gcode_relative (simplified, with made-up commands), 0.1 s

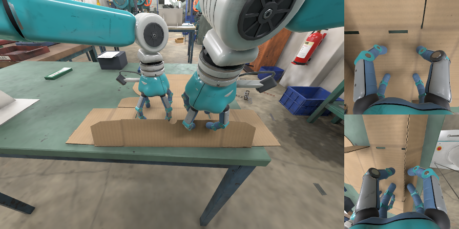R 383 -66 74, 31 0 -95, -66 72 -21, 41, tips 0 -27 123, 26 0 122, 0 27 123, -27 0 123. L 480 49 15, 0 0 -100, 73 69 0, 83, tips 0 48 124, 47 0 123, 0 -48 123, -47 0 123. Base. Head 0 40. Camera 160 0 269, 77 0 -64, 0 -100 0

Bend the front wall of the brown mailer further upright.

T1 G91 G1 X-8.7 Y0.4 Z0.0 A0.0 B-0.5 C0.0 S41.6
T2 G91 G1 X0.0 Y0.0 Z0.0 A0.0 B0.0 C0.0 S88.9
